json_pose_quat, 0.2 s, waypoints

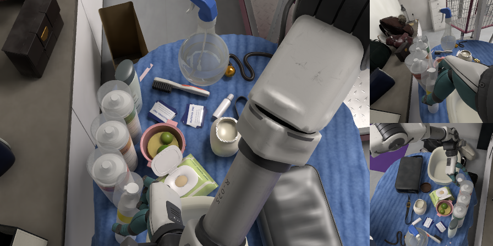R 640 -708 153, -20 -64 -74, -88 45 -15, 43, tips 16 7 124, 15 87 125, 6 43 75, -10 40 66. Camera 799 -630 880, -38 5 -92, 14 99 0
{"arm": {"position": [0.640, -0.708, 0.153], "rotation": [0.263, 0.465, -0.809, 0.246], "gripper": 0.043, "thumb": [0.016, 0.007, 0.124], "index": [0.015, 0.087, 0.125], "middle": [0.006, 0.043, 0.075], "ring": [-0.010, 0.040, 0.066]}}

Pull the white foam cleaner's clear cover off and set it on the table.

{"arm": {"position": [0.644, -0.712, 0.136], "rotation": [0.248, 0.456, -0.816, 0.256], "ring": [-0.010, 0.040, 0.065]}}
